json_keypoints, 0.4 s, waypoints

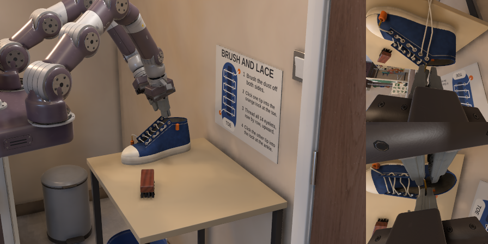R 535 -11 158, 24 3 -97, 97 9 24, 2. L 534 40 172, 10 -65 -75, 99 5 9, 12. Base. Camera -353 -1557 782, 50 80 -35, 85 -53 -1
{"right": {"points": [507.0, -15.2, 274.8, 524.6, -12.3, 155.7, 545.8, -10.2, 160.9]}, "left": {"points": [522.0, 117.9, 262.0, 550.4, 40.8, 173.1, 518.5, 39.1, 170.2]}, "base": [0.0, 0.0, 0.000]}

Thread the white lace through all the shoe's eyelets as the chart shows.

{"right": {"points": [506.2, -61.4, 269.4, 525.0, -17.3, 158.9, 544.3, -17.2, 164.1]}, "left": {"points": [524.9, 65.4, 288.6, 550.0, 26.5, 176.7, 517.9, 26.7, 174.1]}, "base": [0.1, 0.2, 0.000]}
